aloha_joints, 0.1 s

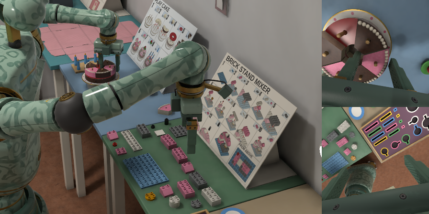R joints 135 41 -102 61 -126 137 149, 603 -356 339, 0 0 -100, 0 -100 0, 110. L joints 120 99 -109 110 119 -104 -61, 382 525 88, 0 0 -100, 97 -25 0, 56. Torso joints 196. Base. Camera 461 -1454 1081, 6 86 -51, 100 -6 1
[2.088, 1.733, -1.907, 1.922, 2.073, -1.810, -1.064, 0.51, 2.349, 0.715, -1.772, 1.069, -2.206, 2.398, 2.592, 1.00, 0.196, 0.000, 0.000, 0.000]

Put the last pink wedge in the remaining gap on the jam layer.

[2.090, 1.733, -1.894, 1.923, 2.086, -1.829, -1.056, 0.51, 2.349, 0.715, -1.772, 1.070, -2.206, 2.398, 2.592, 1.00, 0.196, 0.000, 0.000, 0.000]
